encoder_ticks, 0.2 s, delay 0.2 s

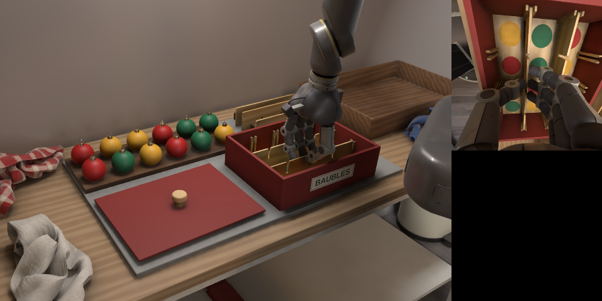R joints 15 32 -8 136 27 10 -27, 413 -150 82, 8 -4 -100, 89 -44 9, 1, tips 0 -13 175, 30 11 178, 0 11 178, -30 11 178. Torso joints 817. Base. Camera 92 783 628, 44 -75 -49, -86 -52 3
2218,2408,1952,3598,2358,2156,1740,1,0,-13,175,30,11,178,0,11,178,-30,11,178,817,0,0,2048

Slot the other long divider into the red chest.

2210,2400,1944,3600,2353,2165,1741,4,0,-15,175,30,12,178,0,12,178,-30,12,177,817,0,0,2048
